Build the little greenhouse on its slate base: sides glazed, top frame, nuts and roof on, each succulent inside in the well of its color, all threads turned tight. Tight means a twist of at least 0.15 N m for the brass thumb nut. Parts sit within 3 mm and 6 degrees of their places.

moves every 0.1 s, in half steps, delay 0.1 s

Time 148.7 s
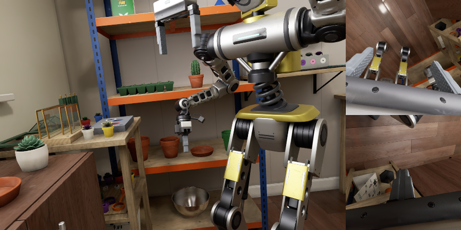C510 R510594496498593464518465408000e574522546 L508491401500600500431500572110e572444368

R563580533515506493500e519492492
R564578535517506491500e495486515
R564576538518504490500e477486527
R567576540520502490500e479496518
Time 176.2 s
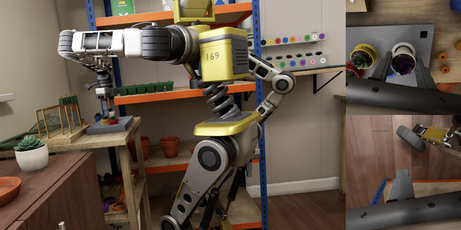C510 R582635510500599486402497478000e615524487 L423545518500600500524500597043e421472448

L500522500
hold
hold
L500500500500500500511
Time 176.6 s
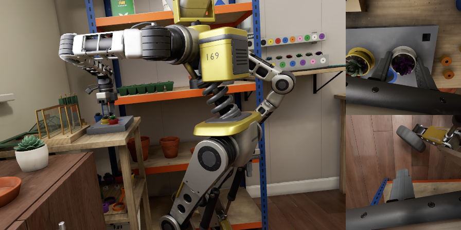C510 R582635510500599486402497478000e615524487 L423549518500600500524500597043e421475448

hold
hold
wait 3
L500476500
L500450498
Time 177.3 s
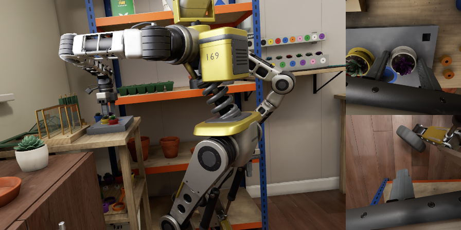C510 R582635510500599486402497478000e615524487 L423549518500600500524500597054e421475448

L505434493
L513436483
L532458457
L550484431e490474439
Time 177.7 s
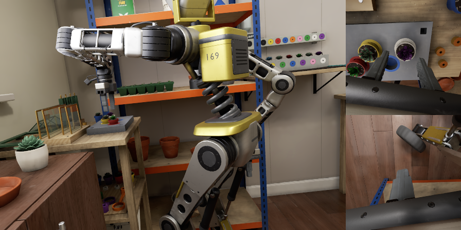C510 R582635510500599486402497478000e615524487 L424537516500600500524500597054e421468445

L558498420
L558502422
L548506434
L535504450
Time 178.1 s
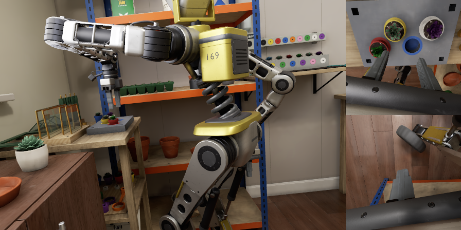C510 R582635510500599486402497478000e615524487 L436535500500600500524500597054e419464432

L519502474
hold
hold
hold
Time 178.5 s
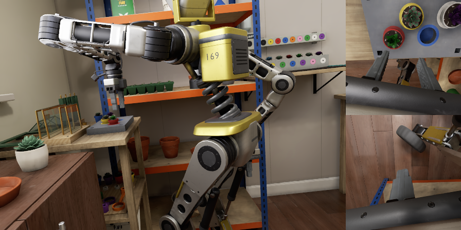C510 R582635510500599486402497478000e615524487 L441535494500600500524500597054e419464427

hold
B501500493
B502500480
B504500465
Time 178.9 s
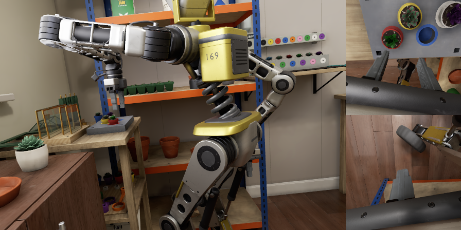C510 R582635510500599486402497479000e615524486 L441535494500600500524500597054e418464428

L500500502 B505500453
B506500442
B507499434
R502500498 B507499429
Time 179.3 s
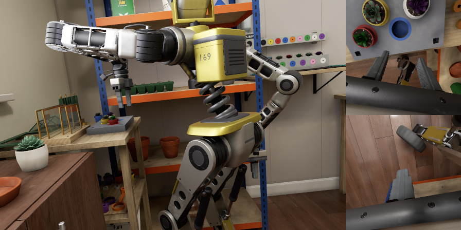C510 R587635503497599486400497495000e616524477 L446535511500600500540500592054e413464445

L500500502 B508499428
B508500429
B507500432
B506500439
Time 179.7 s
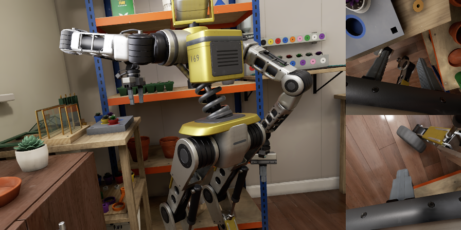C510 R593635494495599487401497514000e615524461 L455535529500600500556500583054e411464475

R500500502 L502500498 B505499449
B504500461
B503500474
L498500498 B501500488
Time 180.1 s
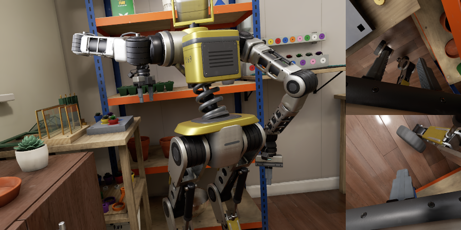C510 R596635486493599488405497531000e612524450 L466535543500600500570500572054e413464496

hold
hold
R498500500
hold
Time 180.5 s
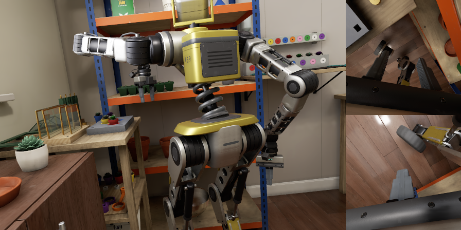C510 R596635485493599488405497532000e612524448 L467535544500600500570500571054e413465498

hold
hold
L471500499500494500500
L439500502500486500500
L414498500500480500500
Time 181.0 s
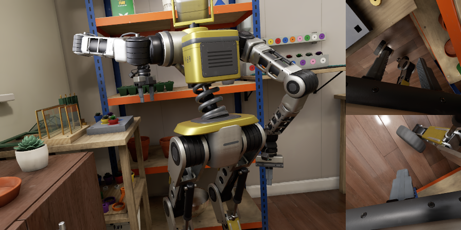C510 R596635485493599488405497532000e612524448 L466535544500600500570500571054e412465497

L400498501500476500503
L392498500500476500500
L392500500500476500500e480506447
L394500500500474500500
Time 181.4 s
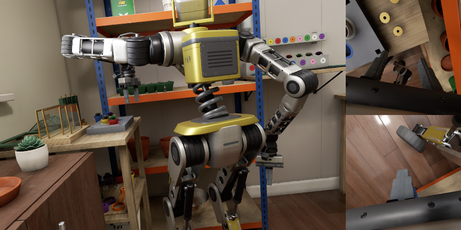C510 R596635485493599488405497532000e612524448 L444535544500600500556500583057e405468484

L393498502500474500500
L392498500500476502500
L394500500500476502503
L396504502500476500500
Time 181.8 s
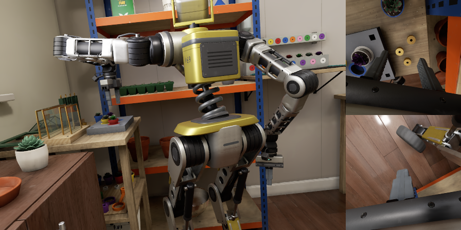C510 R596635485493599488405497532000e612524448 L423535544501600500541499591057e402470475

L407514502500478500500
L439530502498486502500e500504502
L472542501498494502500
L492528502
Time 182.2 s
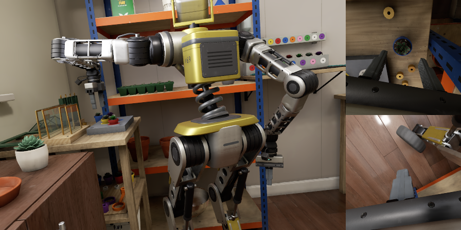C510 R596635485493599488405497532000e612524448 L401538544501600500525500597060e402472473

hold
hold
hold
L500520498502498500500
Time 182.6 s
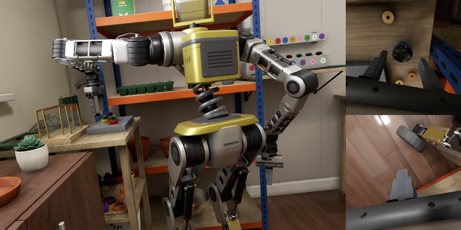C510 R596635485493599488405497532000e612524448 L400542545500600499524501597060e402473474

L499538496
L499544496
L500538500
L500522500
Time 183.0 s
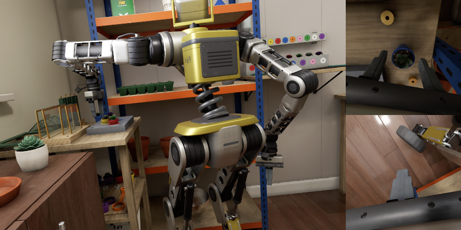C510 R596635485493599488405497532000e612524448 L400548544500600500523500597060e402475474

hold
hold
L500500500500500500497
hold
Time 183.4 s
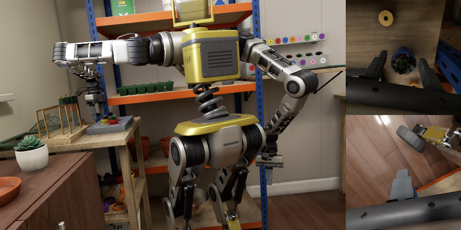C510 R596635485493599488405497532000e612524448 L400551544500600500523500597060e402476475

L500500500500500500497
hold
L500500500500500500497
hold
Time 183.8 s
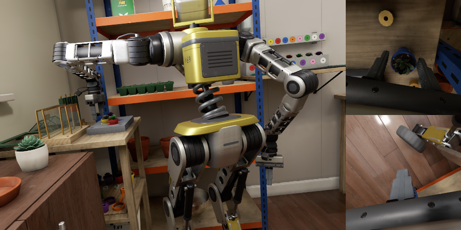C510 R596635485493599488405497532000e612524448 L400551544500600500523500597054e402476475

L500500500500500500497
hold
L500500500500500500497
hold
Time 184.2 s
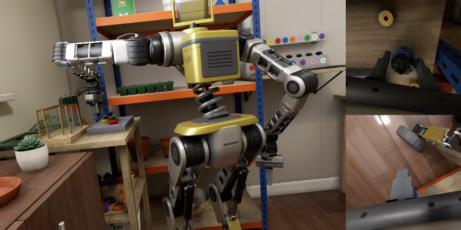C510 R596635485493599488405497532000e612524448 L400551544500600500523500597048e402476475

L500500500500500500497
hold
L500500500500500500497
hold
L500500500500500500497
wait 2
L500476500
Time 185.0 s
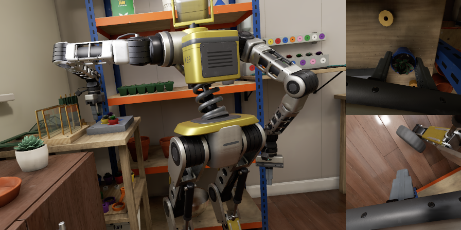C510 R596635485493599488405497532000e612524448 L400551544500600500523500597043e402476474

L504448497
L512428489500498500500
L522420477500496500500
L534416463500492500500
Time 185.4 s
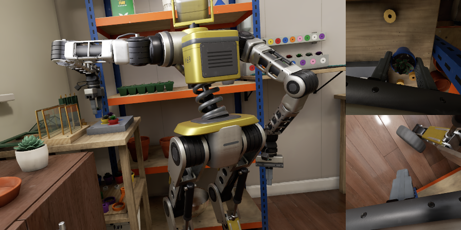C510 R596635485493599488405497532000e612524448 L401542543500600500523500597043e401473472

L547422450498488500500
L559446438498486500500e497488443
L569472427500486498500
L574490420500484498500
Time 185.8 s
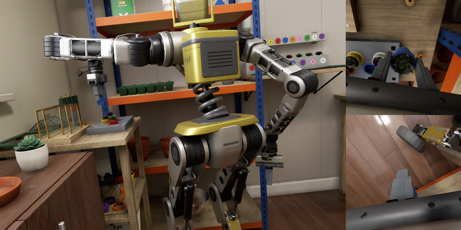C510 R596635485493599488405497532000e612524448 L409527535500600500516500599043e400470461

L574504420498482500500
L571526425498484500500
L564544433500486498500
L547558450500490498500
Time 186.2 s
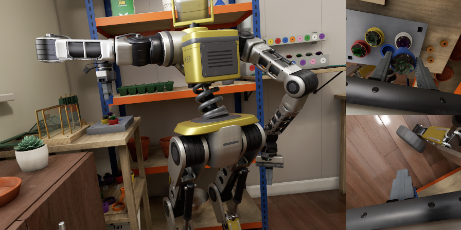C510 R596635485493599488405497532000e612524449 L427526516499600500503500600043e401474449

L529562470500494498500
L513558485
L505546495
L502526498
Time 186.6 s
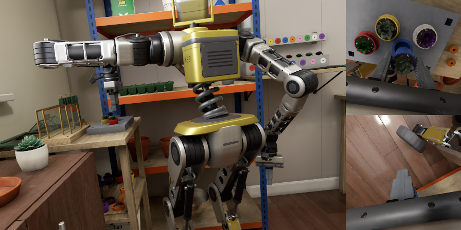C510 R596635485493599488405497532000e612524449 L434538509500600501498499600043e401478444

hold
hold
hold
L498510500
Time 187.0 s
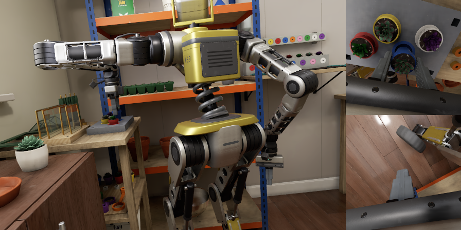C510 R596635485493599488405497532000e612524449 L434542508500600500498500600043e401479444

L498522500
L500530500
L500532502
L500520500
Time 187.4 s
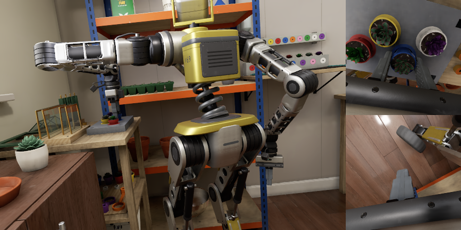C510 R596635485493599488405497532000e612524449 L434547508500600500498500600043e401479445

hold
L500502500
hold
L500502500500500500511
hold
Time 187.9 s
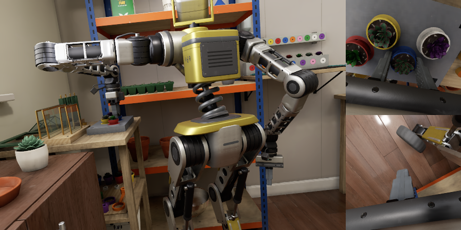C510 R596635485493599488405497532000e612524449 L434549508500600500498500600043e401480445

hold
hold
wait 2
L500474500
L499448504500500500497
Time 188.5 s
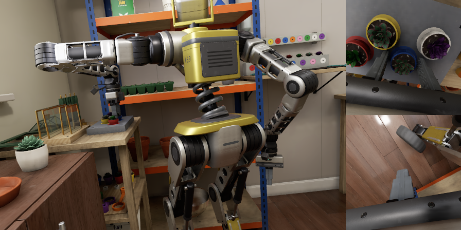C510 R596635485493599488405497532000e612524449 L434549508500600500498500600054e401480445

L498434519
L493438538500498500497e499470537
L488468565
L482500587498500500497
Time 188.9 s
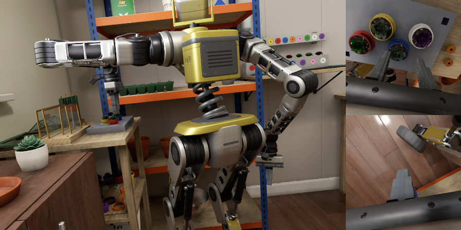C510 R596635485493599488405497532000e612524448 L433537512500600501498499600048e401476448

L482518595
L481522593500500500497
L485534580502500500500
L488546563502500500497
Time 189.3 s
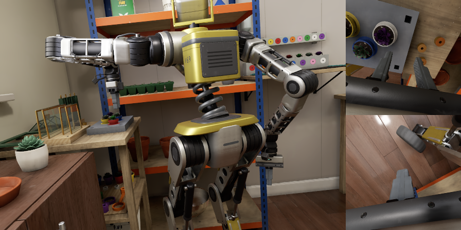C510 R596635485493599488405497532000e612524448 L430538529500600499497501600042e401471467

L491552538
L495546515502500500496
L498528502
Le500498502
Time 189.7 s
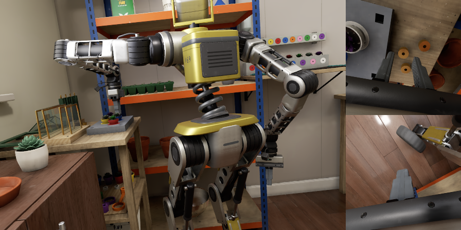C510 R596635485493599488405497532000e612524448 L427548541501600499497501600035e402474476

L500500500500500502500
hold
hold
L500516500
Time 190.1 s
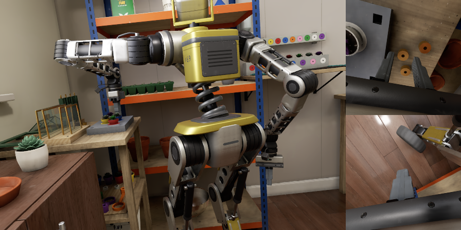C510 R596635485493599488405497532000e612524449 L427550541500600500497500600035e402473477

L500530500
L500534498
L500528500
L500516500
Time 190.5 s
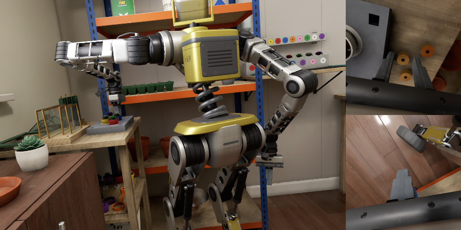C510 R596635485493599488405497532000e612524449 L427554541500600500497500600035e402475478

L500506500
L500504500500500500475
hold
hold
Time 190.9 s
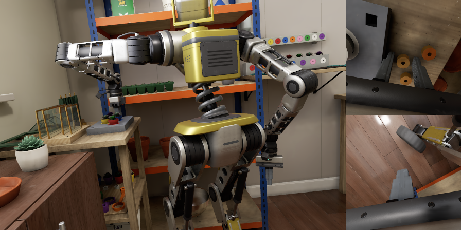C510 R596635485493599488405497532000e612524449 L427557541500600500497500600035e402476478

hold
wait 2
L496480501
L488458500
L464450505
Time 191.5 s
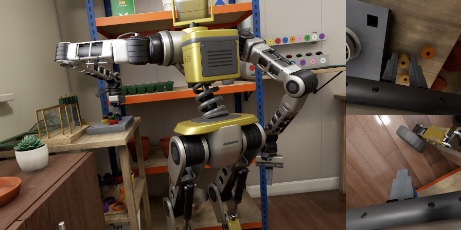C510 R596635485493599488405497532000e612524449 L427554541500600500497500600020e402476478

L437458510
L415468514
L407478516e501490496
L421500513
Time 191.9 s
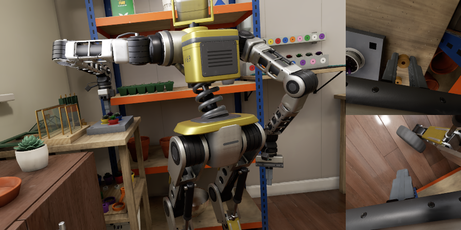C510 R596635485493599488405497532000e612524449 L412546543500600500497500600021e402474474

L443520509
L468536504
L488538502
L498524500
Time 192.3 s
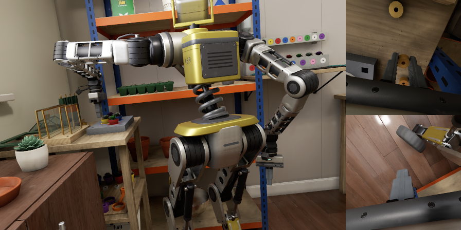C510 R596635485493599488405497532000e612524448 L402549545500600500497500600020e402475476

hold
L502500500
hold
hold
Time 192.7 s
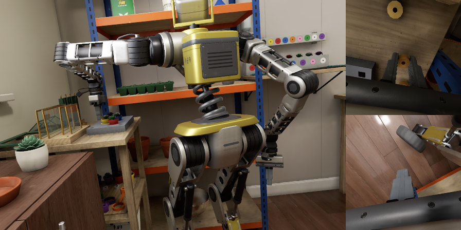C510 R596635485493599488405497532000e612524448 L401552545500600500497500600020e402476476

L500508500
L500516500
L500520500
L502518500
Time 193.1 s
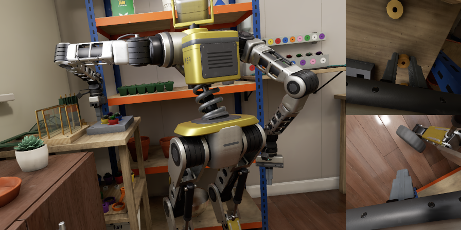C510 R596635485493599488405497532000e612524448 L401555545500600500497500600020e402476477

L502512500
hold
hold
L500500500500500500511
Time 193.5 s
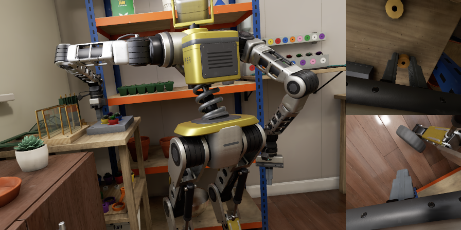C510 R596635485493599488405497532000e612524448 L402557545500600500497500600020e402477477

hold
hold
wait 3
L500472500
L508444500
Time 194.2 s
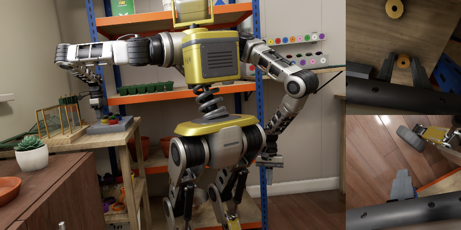C510 R596635485493599488405497532000e612524448 L402557545500600500497500600031e402477477

L541438500
L575452500500500500503
L598472499
L606486500e506484521
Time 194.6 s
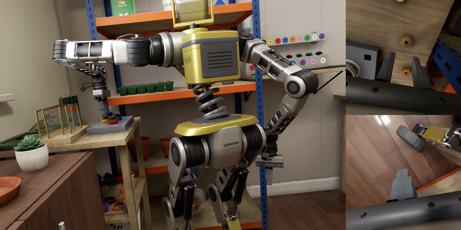C510 R596635485493599488405497532000e612524448 L408546545500600500497500600031e402473475

L608498500e510484533
L602508499e514488540
L567528497
L531540500500500498500
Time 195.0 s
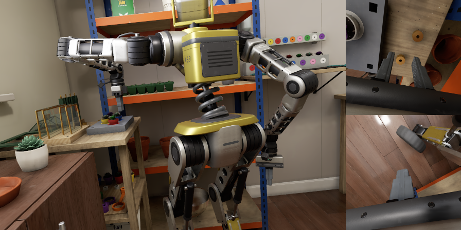C510 R596635485493599488405497532000e612524449 L430544545499600500497500600034e404470482

L510532500
hold
hold
hold
